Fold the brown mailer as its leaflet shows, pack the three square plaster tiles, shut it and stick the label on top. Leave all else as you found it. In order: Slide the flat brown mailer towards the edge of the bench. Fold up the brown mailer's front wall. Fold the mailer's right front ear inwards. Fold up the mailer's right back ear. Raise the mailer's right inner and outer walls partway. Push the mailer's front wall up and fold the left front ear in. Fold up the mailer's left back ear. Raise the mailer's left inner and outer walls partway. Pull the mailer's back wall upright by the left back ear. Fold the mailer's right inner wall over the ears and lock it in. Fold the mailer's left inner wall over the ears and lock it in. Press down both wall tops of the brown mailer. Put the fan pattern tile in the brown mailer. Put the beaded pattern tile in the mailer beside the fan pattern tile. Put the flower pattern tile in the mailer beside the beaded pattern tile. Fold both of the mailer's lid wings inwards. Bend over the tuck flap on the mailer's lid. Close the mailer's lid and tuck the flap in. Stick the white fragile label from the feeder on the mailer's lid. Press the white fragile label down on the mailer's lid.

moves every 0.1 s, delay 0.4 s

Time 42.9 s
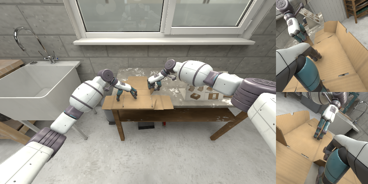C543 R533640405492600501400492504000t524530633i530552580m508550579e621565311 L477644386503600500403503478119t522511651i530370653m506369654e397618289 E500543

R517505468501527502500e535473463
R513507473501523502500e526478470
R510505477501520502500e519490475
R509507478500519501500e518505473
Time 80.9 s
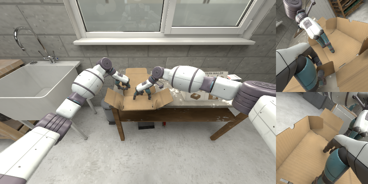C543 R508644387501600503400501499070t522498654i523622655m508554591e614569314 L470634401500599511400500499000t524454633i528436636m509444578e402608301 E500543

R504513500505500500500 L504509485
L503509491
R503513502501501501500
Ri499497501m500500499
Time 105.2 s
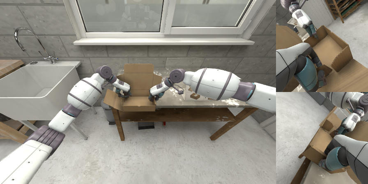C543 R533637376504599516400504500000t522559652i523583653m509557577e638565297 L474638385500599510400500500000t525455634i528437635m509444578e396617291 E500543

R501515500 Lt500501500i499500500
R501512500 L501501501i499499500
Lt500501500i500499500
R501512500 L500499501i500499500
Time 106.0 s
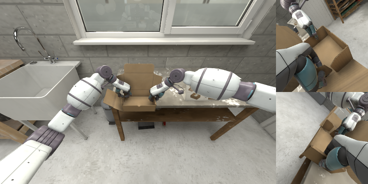C543 R533636376504599515400504500000t522560652i523583653m509557577e638564296 L474638384500599510400500500000t525457634i528435635m509444578e395616290 E500543

L482463496497500497500t500509501i499489500m500500507
L469467493495500495500t500508500i499490500m500500507
L459469493495500494500m500501506
L456471492495500493500t500501499
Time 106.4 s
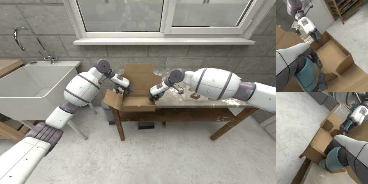C543 R533636376504599515400504500000t522560652i523583653m509557577e638564296 L473623383500599511400500500014t524468634i526421635m509445585e394612293 E500543

L453477492494500492500
L450485494494500491500t500497499
L447501497496500489500
L447515499498500486500
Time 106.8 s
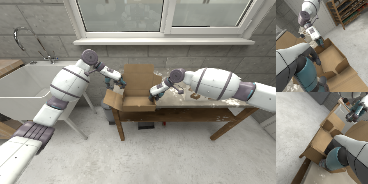C543 R533636376504599515400504500000t522560652i523583653m509557578e638564296 L458609379509599505400509500026t524475634i525411635m509446592e385607291 E500543

L448525500498500485500
L449528502499500485500
L450530502499500486500
L453528502499500487500
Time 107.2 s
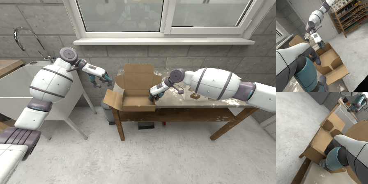C543 R533636376504599515400504500000t522560652i523583653m509557578e638564296 L438607376525597501403525499023t524472633i525411635m509446593e376608282 E500543

L470519501500500492500
hold
L500502502
hold
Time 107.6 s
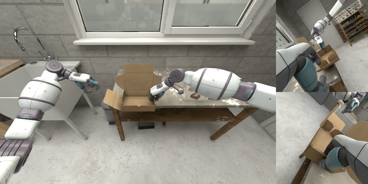C543 R533636376504599515400504500000t522560652i523583653m509557578e638564296 L418617375545589500411545499023t524472633i525411635m509446593e373612274 E500543

hold
Lt500502504i499496506
Lt500513515i497484516
Lt502529519i497469517
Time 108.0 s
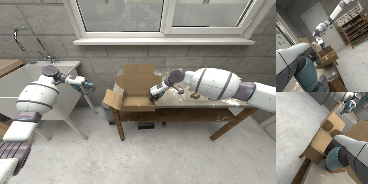C543 R533636376504599515400504500000t522560652i523583653m509557577e638564296 L415619375547588501412547500023t524472633i525411635m509446593e373612274 E500543

Lt498534514i498470510
Lt498527504i500478501
Lt496513499
Lt498506498
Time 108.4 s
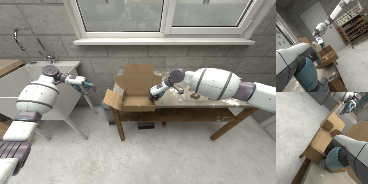C543 R533636376504599515400504500000t522560652i523583653m509557578e638564296 L415619375547588501412547500046t525486648i522393652m509446593e373612274 E500543

Lt499503499
hold
Lt503485502i508504502
Lt504474504
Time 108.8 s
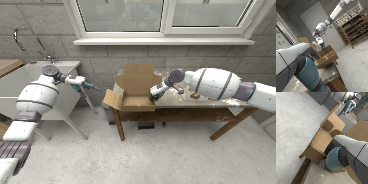C543 R533636376504599515400504500000t522560652i523583653m509557578e638564296 L415619375547588501412547500083t522512652i522371653m509446593e373612274 E500543

Lt504469504
Lt503471501i502502500
Lt503473500
Lt503475498i500502500
Lt502482498i500504500
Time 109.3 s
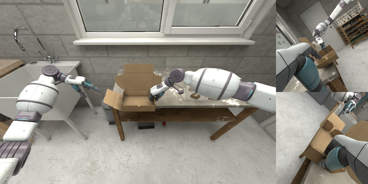C543 R533636376504599515400504500000t522560652i523583653m509557578e638564296 L415619375547588501412547500065t524495655i529374654m509446593e373612274 E500543

Lt501489498i500505500
Li500505500
hold
Li500501500
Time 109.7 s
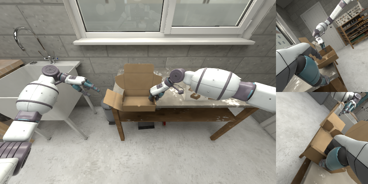C543 R533636376504599515400504500000t522560652i523583653m509557578e638564296 L415619375547588501412547500030t528462655i530377654m509446593e373612274 E500543

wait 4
L500502502
L500502503
hold
hold
hold
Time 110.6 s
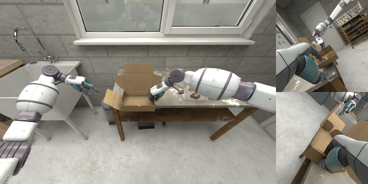C543 R533636376504599515400504500000t522560652i523583653m509557578e638564296 L415619375547588501412547500020t529454653i530382654m509446593e373612274 E500543

Le494495498
Le484486496
Le477479494
Le476476494
Le477474495
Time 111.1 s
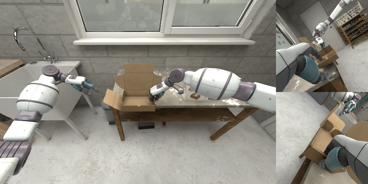C543 R533636376504599515400504500000t522560652i523583653m509557578e638564296 L415619376547588501412547500020t529454653i530382654m509446593e372612274 E500543

Le478474496
Le480474497
L501502501e482474497
Le484474498
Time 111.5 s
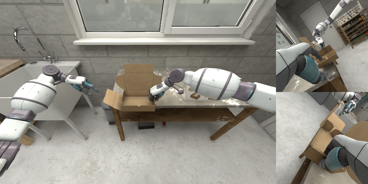C543 R533637376504599515400504500000t522560652i523583653m509557578e638564296 L415619376546589500411546500020t529454653i530382654m509446593e363602272 E500543

Le485474498
Le487475500
Le489475501
Le490476501
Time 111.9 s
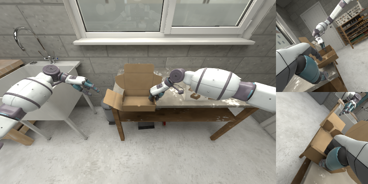C543 R533637376504599515400504500000t522560652i523583653m509557578e638564296 L416620376546589500411546500020t529455653i530382654m509446593e356591271 E500543

Le491476502
Le492477501
hold
hold
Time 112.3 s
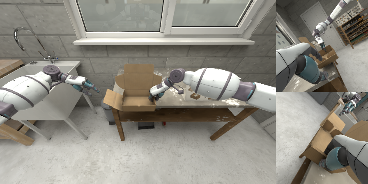C543 R533637376504599515400504500000t522560652i523583653m509557578e638564297 L416620376546589501411546500020t529455653i530382654m509446593e351581271 E500543

L500502501499500499500
hold
hold
L503517500500500497500
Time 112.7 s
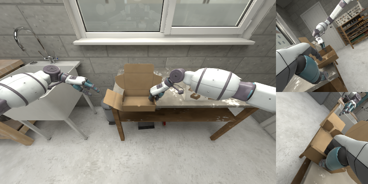C543 R533637376504599515400504500000t522560652i523583653m509557578e638564297 L416619376546589501411546500020t529455653i530382654m509446593e349575271 E500543

L507533497500499494500e504516497
L511542495500499492500e506522497
L514537496500499493500e507521498
L520530498e507517500
